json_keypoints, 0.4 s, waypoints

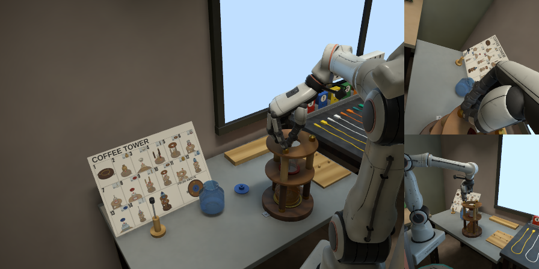R 371 -193 316, 0 0 -100, 77 63 0, 0, tips 21 58 176, 33 72 178, 9 72 177, -14 58 86, -30 58 77. Base. Camera -84 663 935, 59 -62 -52, -75 -66 -7
{"arm": {"points": [371.7, -193.4, 436.3, 363.5, -199.2, 316.3, 378.9, -186.5, 316.3], "thumb": [21.1, 58.1, 175.8], "index": [33.2, 71.6, 178.0], "middle": [9.1, 71.9, 177.1], "ring": [-14.3, 58.1, 85.5], "little": [-30.4, 57.6, 77.4]}, "base": [0.0, 0.0, 0.000]}

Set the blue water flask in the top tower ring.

{"arm": {"points": [404.6, -174.8, 475.3, 368.6, -200.9, 355.7, 438.0, -148.7, 354.9], "thumb": [21.4, 19.9, 176.5], "index": [34.0, 110.8, 178.5], "middle": [8.8, 108.8, 178.0], "ring": [-14.2, 56.9, 92.9], "little": [-29.5, 55.1, 83.5]}}
